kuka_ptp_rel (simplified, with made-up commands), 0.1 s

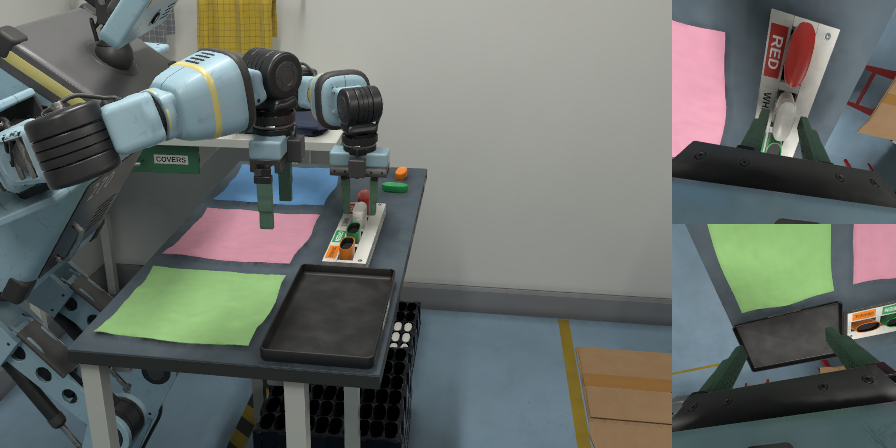R joints 148 48 -97 103 -72 97 -125, 505 -250 188, 0 0 -100, 0 100 0, 110. L joints 120 21 -82 81 85 -97 -30, 583 98 57, 0 1 -100, 100 1 0, 40. Torso joints 299. Base. Camera 811 -1400 642, -17 91 -38, 98 18 -2

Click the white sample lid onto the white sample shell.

L: GRIP(36.4)
